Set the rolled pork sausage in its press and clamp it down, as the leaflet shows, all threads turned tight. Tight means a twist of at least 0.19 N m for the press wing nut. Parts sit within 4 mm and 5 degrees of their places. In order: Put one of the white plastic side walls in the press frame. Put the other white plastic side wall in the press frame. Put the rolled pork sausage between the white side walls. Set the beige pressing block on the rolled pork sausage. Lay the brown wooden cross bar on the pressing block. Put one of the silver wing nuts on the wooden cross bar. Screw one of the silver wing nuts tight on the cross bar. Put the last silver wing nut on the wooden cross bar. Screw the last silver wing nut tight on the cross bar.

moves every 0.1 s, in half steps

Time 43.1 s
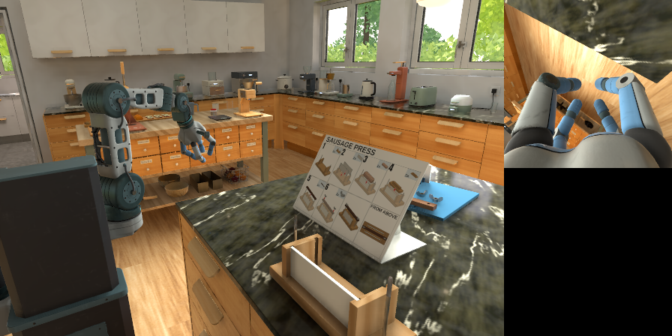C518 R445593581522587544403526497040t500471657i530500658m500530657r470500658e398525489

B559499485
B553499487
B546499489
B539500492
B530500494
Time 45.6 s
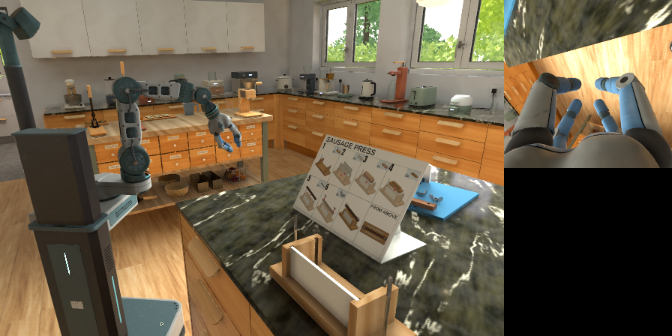C518 R477593613545587522421526556040t500471657i530500658m500530657r470500658e383525569

R500500502 B573494423
B573494422
B573494423
B572494425
B571494425
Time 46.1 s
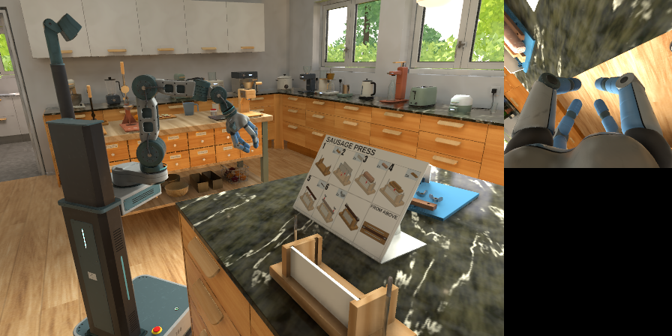C518 R497593609549587508442526577040t500471657i530500658m500530657r470500658e394525593

B569495428
B567495430
B565495431
B562495435
B559496440
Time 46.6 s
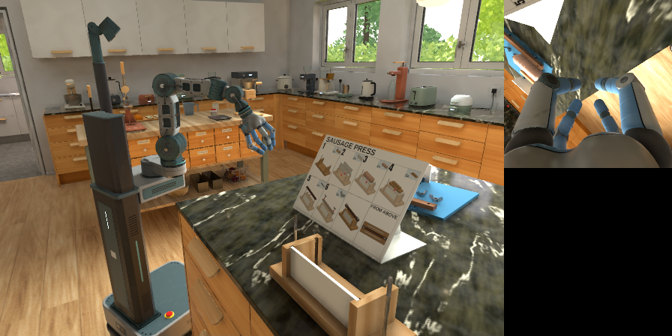C518 R513593599549587494465526590040t500471657i530500658m500530657r470500658e411525612

B555496445
B550497449
R500500500 B545497455
B541498461
B536498466
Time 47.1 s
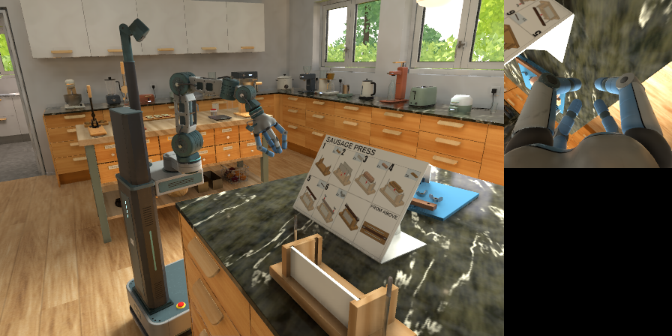C518 R524593589547587484484526595040t500471657i530500658m500530657r470500658e426525623

B531499472
B525499478
R500500500 B519499485
R500500502e496500494 B513500489
B508500494
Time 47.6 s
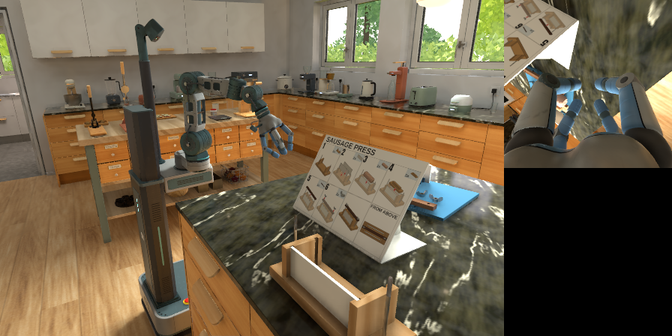C518 R529593585545587480492526596040t500471657i530500658m500530657r470500658e434525627

R498498500
B505500498
B511500496
B519500495
B525500495
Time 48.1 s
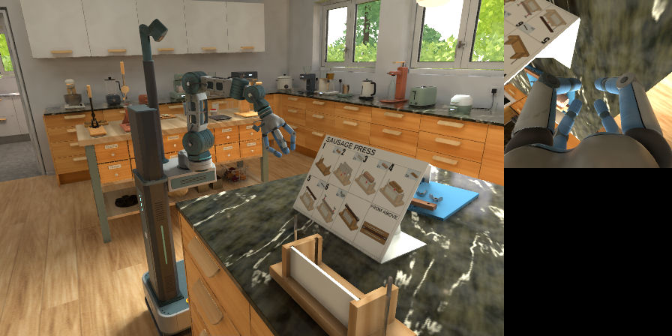C518 R532593585545587479494526596040t500471657i530500658m500530657r470500658e437525629

B532500496
B538500495
B544500494
B550500492
B555500491
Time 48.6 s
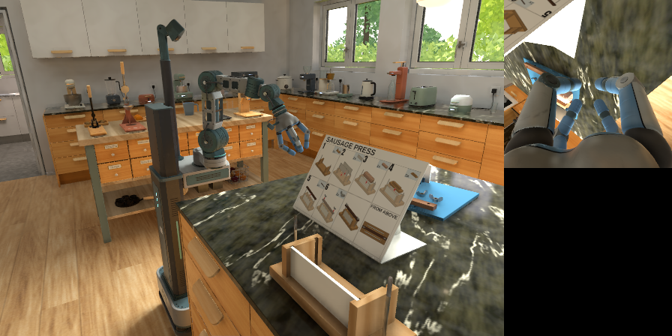C518 R548593592545587478497526597040t500471657i530500658m500530657r470500658e455525639

B559500489
B562500487
B566499485
B569499484
B570499485
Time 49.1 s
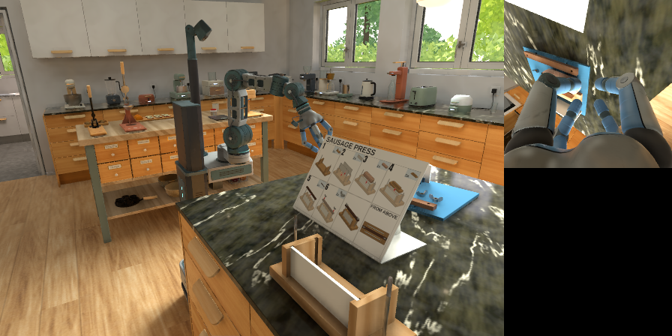C518 R574593602543587475503526597040t500471657i530500658m500530657r470500658e484525653

B571500486
B572499484
B572499483
B571499483
B570499485
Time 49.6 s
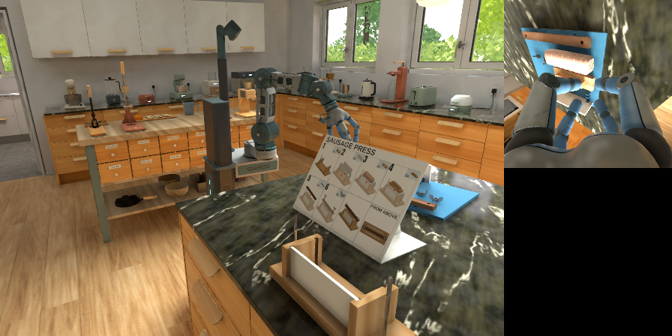C518 R604593611542587473508526596040t500471657i530500658m500530657r470500658e517525668

B567499484
B564499485
B561500486
B557500487
B552500488
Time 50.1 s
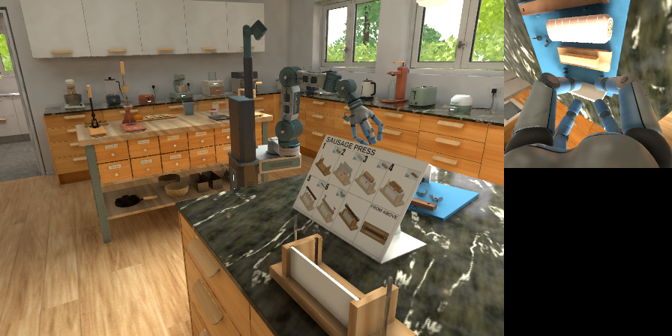C518 R632593618540587471513526596040t500471657i530500658m500530657r470500658e548525679

B547500488
B541500489
B535500490
B529500492
B523500495
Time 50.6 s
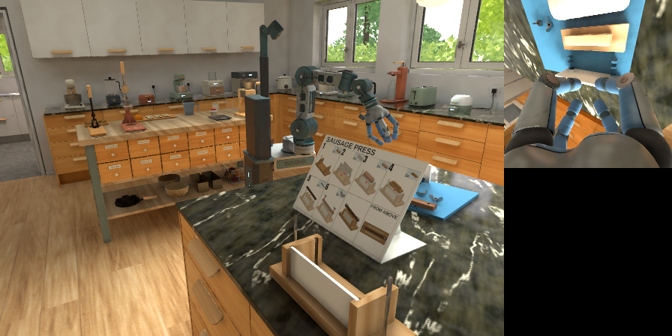C518 R648593621539587469517526595040t500471657i530500658m500530657r470500658e567525685

B516500496
B508500498
hold
hold
hold
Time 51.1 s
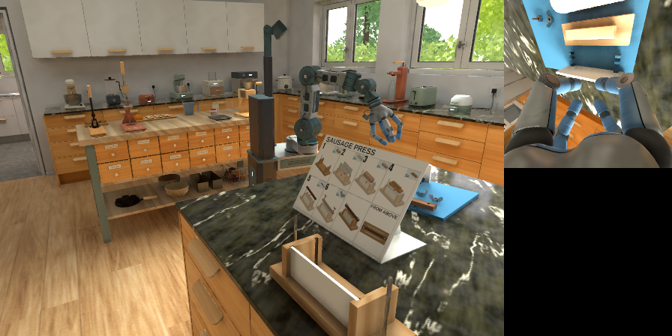C518 R651593622539587469518526595040t500471657i530500658m500530657r470500658e570525686

hold
R508506494504500504500
R517514489508500510500
R529526481513498519500
R535530478517498523500
